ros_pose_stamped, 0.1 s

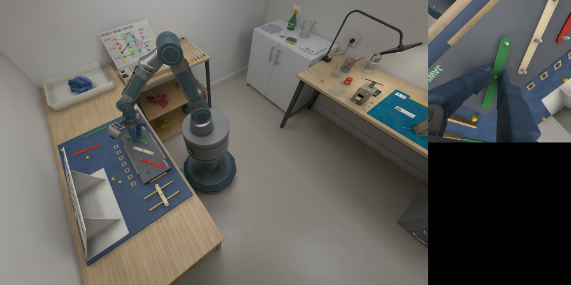R 447 -96 887, 24 16 -96, 78 55 29, 17. Base. Camera 399 710 1778, -31 -47 -83, -82 58 -2
pose: {position: {x: 0.4475, y: -0.0962, z: 0.8866}, orientation: {x: 0.458, y: 0.877, z: 0.127, w: 0.071}}
gripper: {position: 0.0167}
base: {forward: 0.0000, left: 0.0000, turn_left: 0.000}

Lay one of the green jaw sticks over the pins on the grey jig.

pose: {position: {x: 0.4470, y: -0.0967, z: 0.8864}, orientation: {x: 0.458, y: 0.877, z: 0.127, w: 0.071}}
gripper: {position: 0.0268}
base: {forward: 0.0001, left: 0.0000, turn_left: 0.000}
